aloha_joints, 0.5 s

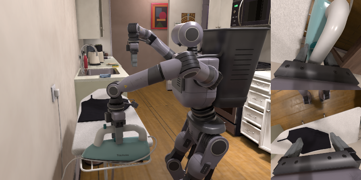R joints 133 16 -100 82 -50 98 -114, 399 -62 1198, 0 0 -100, 0 100 0, 94. L joints -58 134 36 76 117 -69 31, 510 422 950, 1 5 -100, -28 96 5, 51. Torso joints 376. Camera 497 1227 1364, -8 -97 -25, -100 8 -1
[-1.017, 2.335, 0.623, 1.330, 2.038, -1.200, 0.544, 0.54, 2.314, 0.276, -1.744, 1.430, -0.871, 1.716, -1.998, 1.00, 0.376]

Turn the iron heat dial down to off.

[-1.032, 2.305, 0.669, 1.343, 1.999, -1.214, 0.139, 0.54, 2.315, 0.275, -1.744, 1.429, -0.871, 1.716, -1.998, 1.00, 0.376]
